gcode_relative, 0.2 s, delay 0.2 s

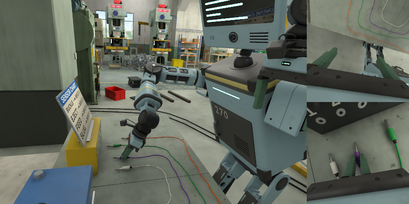R 558 -92 879, 49 -10 -87, -19 -98 0, 13. L 273 335 1241, 0 0 -100, 0 -100 0, 110. Base. Camera 649 602 1374, -28 -91 -32, -96 28 5

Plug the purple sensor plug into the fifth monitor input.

T1 G91 G1 X5.8 Y-28.0 Z20.1 A0.0 B0.0 C0.5 S0.0
